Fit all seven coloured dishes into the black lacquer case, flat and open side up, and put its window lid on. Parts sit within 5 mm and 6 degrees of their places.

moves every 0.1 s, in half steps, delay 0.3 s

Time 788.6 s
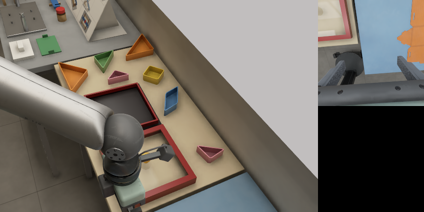C545 R491665328500600500543500410110e407576342

hold
R504502505
R511506512500502497500
R530516533499508494500
R549528559500514490500
R564538576499516487500
R570542581499518487460
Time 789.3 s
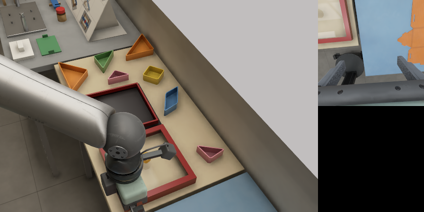C545 R492666330501600500542500409110e408576343

R574542586500518486460
R574544586501518484460
R573544585501520484460
R574544586501520484464
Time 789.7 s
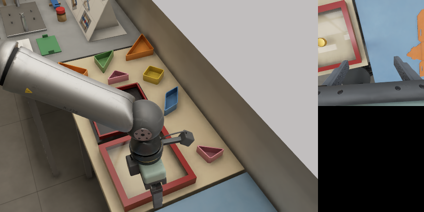C545 R508674348510599499529496404080e417581349

R574544586501518484500
R573542585501518484500
R573542585503518485500
R574544586504518483500
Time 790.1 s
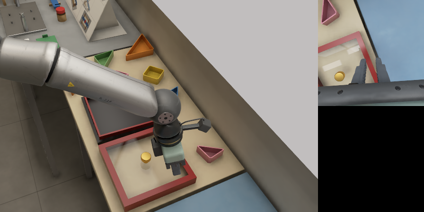C545 R522683364520598497515494401020e428590359

R574544583504518483500
R574542583504516483500
R565540575503514485500
R554538562504512488500
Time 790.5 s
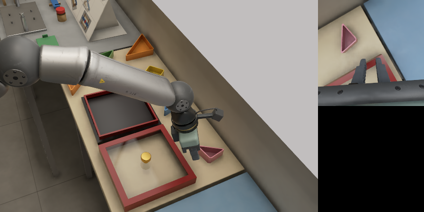C545 R541694386532595496499496400020e438603372

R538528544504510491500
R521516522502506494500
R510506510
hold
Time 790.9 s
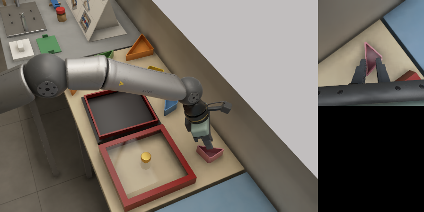C545 R554703402540591494488499401020e445622384

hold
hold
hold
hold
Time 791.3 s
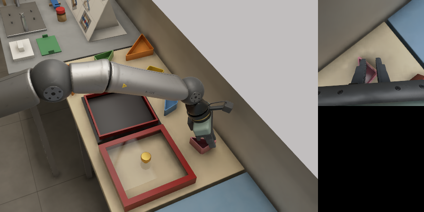C545 R556704404542591494486500401020e447627386

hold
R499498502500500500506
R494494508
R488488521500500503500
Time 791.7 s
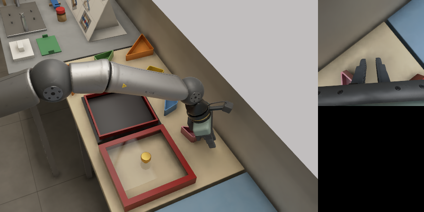C545 R556704404542591494486500401020e447627386

R474488545501500506500
R461492566501500508500
R458502571501500508500
R464512558501500508500
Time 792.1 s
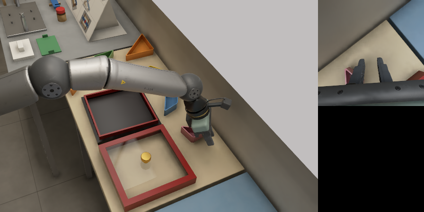C545 R554703407540591494486500401026e446626387

R478512538501500506500
R489508519
R495504507
R499502502499498502500
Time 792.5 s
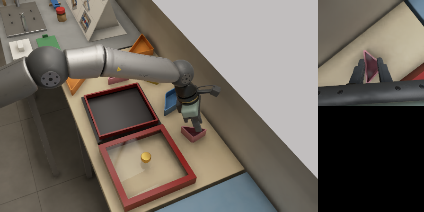C545 R546703421535594495486500401026e443624394

hold
hold
R498502503
R497506508
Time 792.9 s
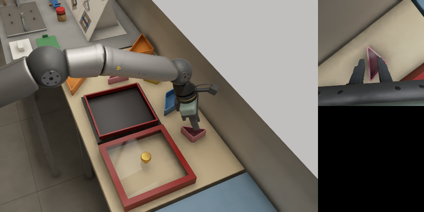C545 R545704422534594495487500401026e443625395

R496510509
R497512508
R499514504
R500518500
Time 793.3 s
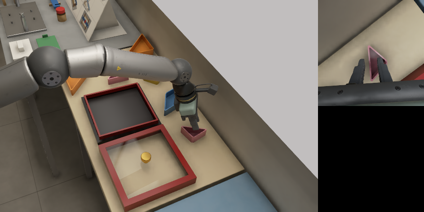C545 R544705423534594495487500401026e443625395

R500522500
R500526500
R500524500
R500516500
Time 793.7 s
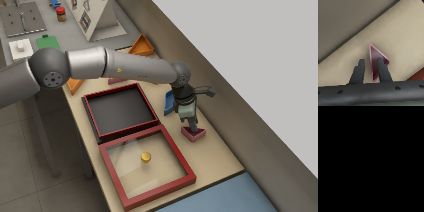C545 R544709424534594495487500401026e443627396

R500508500
R500504500500502500474
hold
R500502500
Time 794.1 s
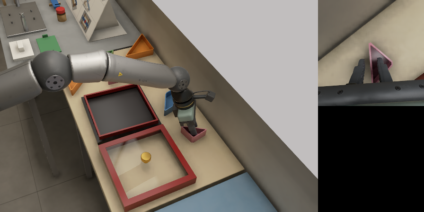C545 R544713424534594495487500401026e444629397

hold
R500498500
R500484500
R500466500
R500452500
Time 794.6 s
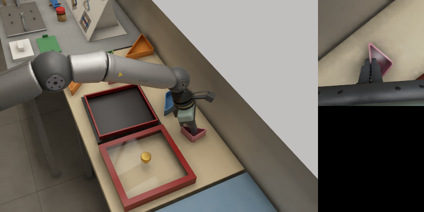C545 R544714424534594495486500401002e444630397

R497446500
R484450506500508500500
R464458516500520500500e475452512
R429474536500538500500e458442536
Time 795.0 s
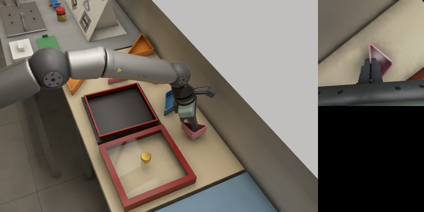C545 R544709424534594495486500401002e443626397

R400488550500554500500
R382496557500564500500
R378502556499568502500
R375508557499568502500
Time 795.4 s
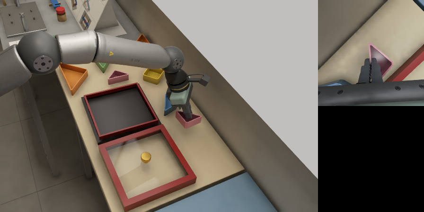C545 R538699427533594492475500403002e437615400

R380510557500566500500
R395512549500556500500
R415514541500544503500
R447510527500530503500
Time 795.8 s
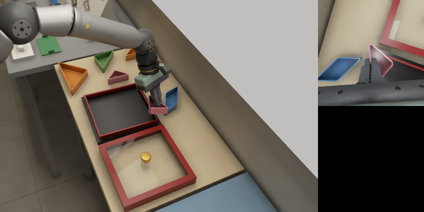C545 R512698439526594477433500426002e421607416

R474506513500516500500
hold
hold
hold
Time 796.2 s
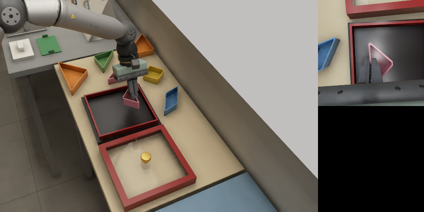C545 R491701449514594469410500457002e413607424

R500500500
hold
R500506500
R498512499
R498520499
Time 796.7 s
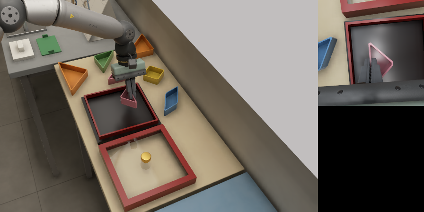C545 R489701450513594469408500461002e412607425

R500526500
R500530500
R500530500
R500524500
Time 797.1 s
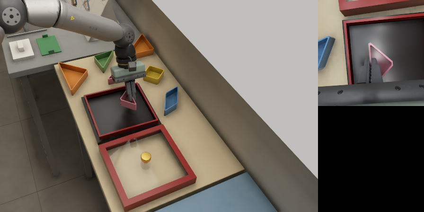C545 R489705450513594469408500461002e413608425

R500518500
R500510500
R500504500
R500502500
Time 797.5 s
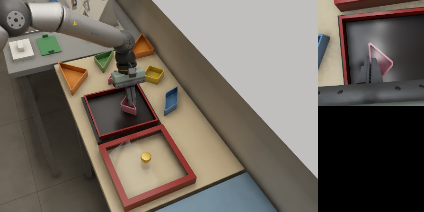C545 R489711450513594469408500461002e414611426

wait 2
R500502500500500500511
hold
R500500500
hold
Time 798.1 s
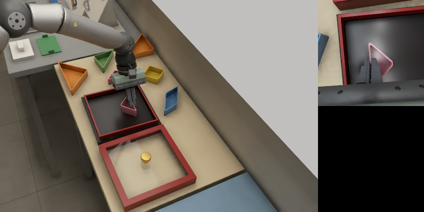C545 R489712450513594469408500461002e414612427

R500490500
R500478500
R500464500
R500458500
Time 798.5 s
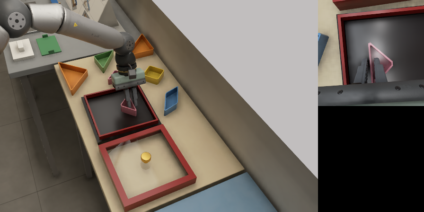C545 R489712450513594469408500461013e414612427

R494462513502500501500
R479474534505498503500
R462488561508496506513
R445494589511494508500
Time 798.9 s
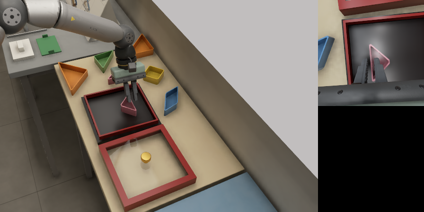C545 R488704450513594469408500461013e413608425

R433500607514492508500
R431502610514492508500
R429502612514492508500
R429504612516492509500
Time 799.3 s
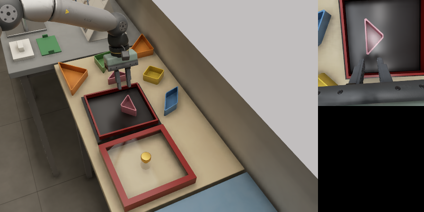C545 R481701463510596475409499459026e409607427

R431506610516492509500
R432512608516492509500
R437516600515494506500
R446516584514494505500
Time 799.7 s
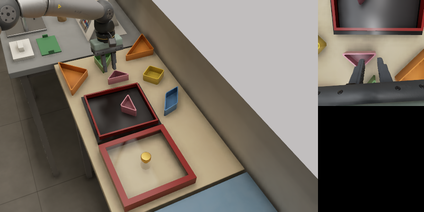C545 R463701491505599488412499452026e405611433

R462512561509494504500
R479508534505498503500
R492504514
hold
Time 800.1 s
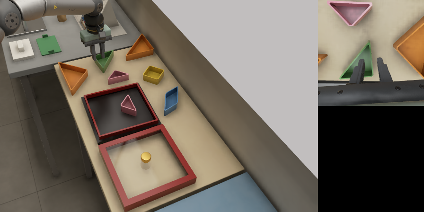C545 R450705512501600498415500448026e401619440

hold
hold
R500506500
R500512500
R498520499
